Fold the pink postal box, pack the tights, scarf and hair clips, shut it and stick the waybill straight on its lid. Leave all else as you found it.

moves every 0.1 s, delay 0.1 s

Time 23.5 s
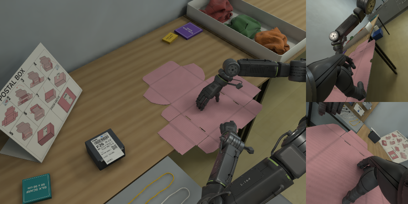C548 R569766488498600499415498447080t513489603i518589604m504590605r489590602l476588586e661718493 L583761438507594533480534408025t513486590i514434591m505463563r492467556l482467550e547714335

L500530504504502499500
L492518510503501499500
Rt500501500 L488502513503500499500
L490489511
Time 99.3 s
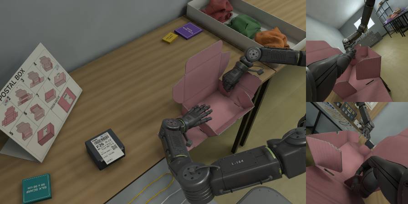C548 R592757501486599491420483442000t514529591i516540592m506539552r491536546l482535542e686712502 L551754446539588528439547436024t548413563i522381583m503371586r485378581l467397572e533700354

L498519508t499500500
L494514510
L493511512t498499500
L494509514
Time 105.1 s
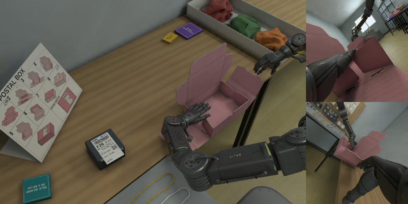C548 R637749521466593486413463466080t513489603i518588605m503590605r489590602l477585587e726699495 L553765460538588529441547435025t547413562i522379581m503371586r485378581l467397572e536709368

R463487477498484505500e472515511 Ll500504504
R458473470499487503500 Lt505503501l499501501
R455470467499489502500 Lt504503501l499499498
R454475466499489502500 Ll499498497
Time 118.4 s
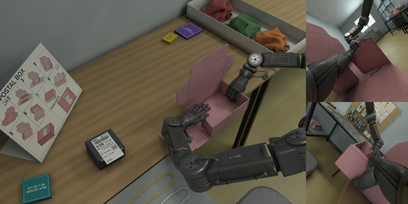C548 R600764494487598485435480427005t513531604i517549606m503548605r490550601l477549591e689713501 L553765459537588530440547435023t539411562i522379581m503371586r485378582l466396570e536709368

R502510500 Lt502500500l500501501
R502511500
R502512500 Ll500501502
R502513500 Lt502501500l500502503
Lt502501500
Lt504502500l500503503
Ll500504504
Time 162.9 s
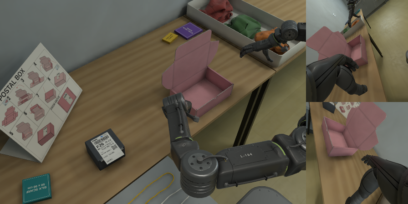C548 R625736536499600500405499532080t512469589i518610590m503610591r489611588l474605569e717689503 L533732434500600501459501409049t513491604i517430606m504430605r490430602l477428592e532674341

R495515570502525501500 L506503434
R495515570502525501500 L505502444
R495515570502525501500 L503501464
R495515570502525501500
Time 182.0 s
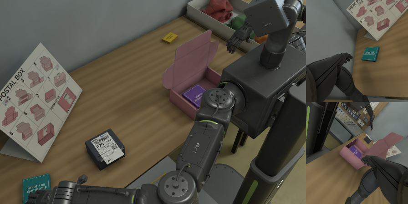C548 R611733552497600497425496434080t513470591i517609591m503609592r489610589l474604571e684675526 L420735352499600501596501471080t513531589i518390590m504390591r490389587l474396571e514675335

L460513536500475501500
L460515545500475501500
L460516550500475502500
R501500500 L459516552499475502500
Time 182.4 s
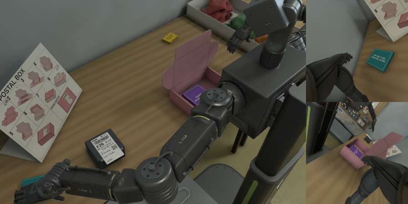C548 R611733552497600498425496434080t513470591i517609591m503609592r489610589l474604571e684675526 L407740364499600501600501499080t513531589i518390590m504390591r490389587l474396571e500673344

L459515552499475502500
L461514549499476502500
L473510536499483501500
L485505522499490501500
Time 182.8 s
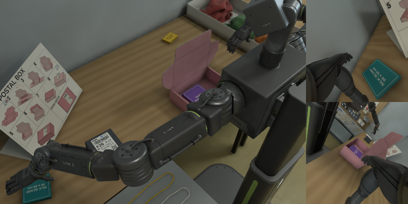C548 R611733552498600498425497434080t513470591i517609591m503609592r489610589l474604571e684675526 L395744379498600500597502524080t513531589i518390590m504390591r490389587l474396571e486678360

hold
L499499503500499501500
hold
hold
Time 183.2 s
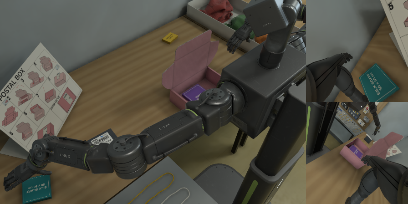C548 R611733552497600498425497434080t513470591i517609591m503609592r489610589l474604571e684675526 L393745381498600499596503528080t513531589i518390590m504390591r490389587l474396571e485678362

L501519504t500496504i500505504m500505504r500505504l501503503
L501538507t500495504i500503502m500502501
L501550507t500499501m500501501r500502501
L501549505t500498502i500501501m500500501r500502501
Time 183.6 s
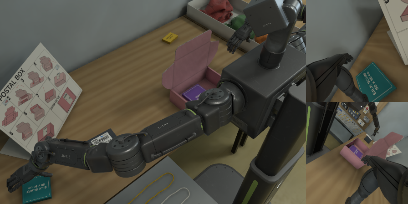C548 R611733552497600498425496434080t513470591i517609591m503609592r489610589l474604571e684675526 L393754383498600499596503528080t513528592i517393592m504392592r490393591l476400576e483681366

L501540503t500491505i500506504m500503502r500501501
L501530501t500499501i500500501m500501501
L501517500t500494503i500504502m500503501
L501508499t500504498i500499499m500501501
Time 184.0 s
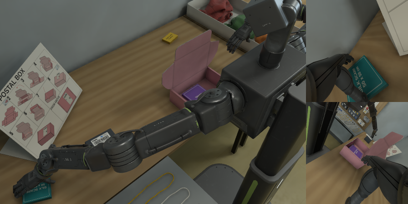C548 R611733552497600498425497434080t513470591i517609591m503609592r489610589l474604571e684675526 L393765383498600499596503528080t513524595i517396594m504394594r490394592l476400576e481686371

hold
L501500500i500498499
hold
hold
Lt500495503i500504503m500505504r500505504l500506505
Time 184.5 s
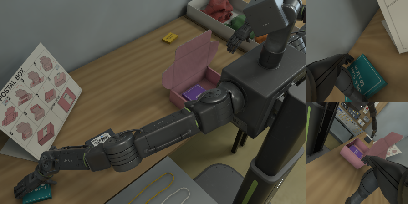C548 R611733552497600498425496434080t513470591i517609591m503609592r489610589l474604571e684675526 L393766383497600499596503528080t513527594i517395594m504395595r490394592l476400576e480686372

Lt500489507i500510507m500510508r500511508l501511509
Lt500489507i500511508m500512508r500512508l500511508
Lt500492505i500511507m500513506r500513507l500509506
Lt500499501i500508504m500513503r500513504l500509505
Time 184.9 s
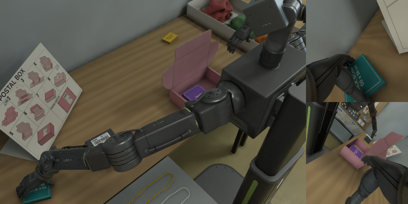C548 R611733552497600498425496434080t513470591i517609591m503609592r489610589l474604571e684675526 L393766383497600499596503528080t513518600i517404601m504406603r490406600l477414587e480686372

Lt500502498i500503501m500500499r500501500l500498499
Lt499494501i500504501m500499499r500499500
Lt499486504i500505501m500499499
Li500504501m500503500r500501500
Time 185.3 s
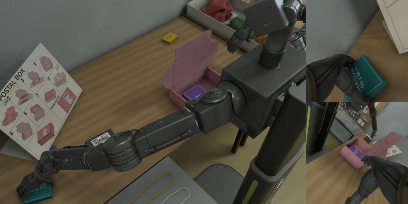C548 R611733552497600498425496434080t513470591i517609591m503609592r489610589l474604571e684675526 L393766383497600499596503528080t513516600i517406601m503407603r490406601l477413586e480686372

Lt499489503i500508503m500507502r500504501l500501501
Lt498493502i500511504m500509503r500506502
Lr500505501
Lt497493501r500504501
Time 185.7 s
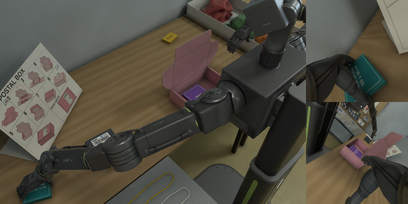C548 R611733552497600498425496434080t513470591i517609591m503609592r489610589l474604571e684675526 L393766383497600499596503528080t514514601i517406601m503407604r489407600l477414587e480686372

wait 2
L501497500
L501495499t496493501i500509503
L501489499
L501482499
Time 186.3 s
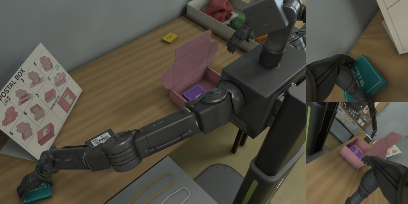C548 R611733552497600498425497434080t513470591i517609591m503609592r489610589l474604571e684675526 L393765383497600499596503528080t513514601i517406602m503407604r489407600l477414587e481686371

L501467500
L501451500
L501439500
L501437500
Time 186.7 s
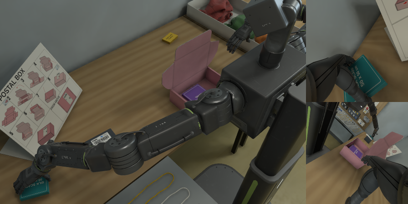C548 R611733552498600498425497434080t513470591i517609591m503609592r489610589l474604571e684675526 L393752383497600499596503528080t513514601i517406602m503407604r489407600l477414587e483681365

L502454499
L501474499
L501490499
Lt497493502i500508503r501504502
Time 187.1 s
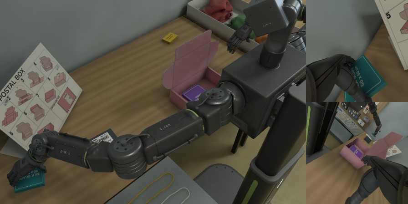C548 R611733552497600498425496434080t513470591i517609591m503609592r489610589l474604571e684675526 L393740383497600499596503528080t513514601i517406602m503407604r489407600l477414587e485678362

hold
hold
Li500507502m501506501r500506502
hold
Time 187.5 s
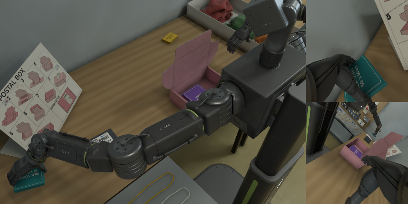C548 R611733552497600498425496434080t513470591i517609591m503609592r489610589l474604571e684675526 L393740383497600499596503528080t512515601i517406602m503407604r490407601l477414587e485678362

hold
hold
L515499508500508500500
L528499516500516500500
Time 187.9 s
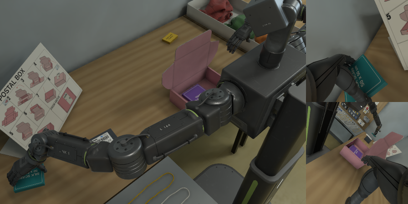C548 R611733552498600498425497434080t513470591i517609591m503609592r489610589l474604571e684675526 L394740384497600499597503526080t512515601i518406601m504407604r490407601l477414587e485678361

L538499522500523500500e521494472
Re500502500 L542499525501525500500t499493501m500507501r500507502e522496472
L543499525501526500500
L543499526501526499500
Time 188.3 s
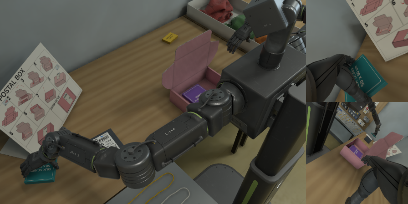C548 R611733552497600498425497434080t513470591i517609591m503609592r489610589l474604571e684675526 L406740391496600499600504500080t513515601i517406601m504408604r489408601l477414587e492676352

L543500526501526499500
L543500526500526499500
L543500526500526499500
L543500526501526499500t496493502i500506503
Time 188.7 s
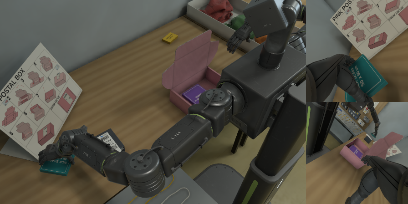C548 R611733552497600498425496434080t513470591i517609591m503609592r489610589l474604571e684675526 L419740400497600500596503472080t514515601i517407602m504408604r489408601l477414587e498674346

L543500526501526499500e513500487
L543500526501526499500e513498490
L543500526501526500500e510499492
L543500526500526499500e508496494
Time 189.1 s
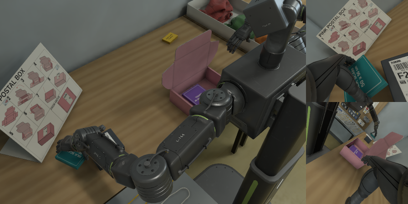C548 R611733552497600498425496434080t513470591i517609591m503609592r489610589l474604571e684675526 L433740408497600501584503446080t513515601i517406602m503408604r489408601l477414587e502673343

L543500526500526499500e506498495
L542499526500526499500
L542499526501526499500
L543500526501526499500
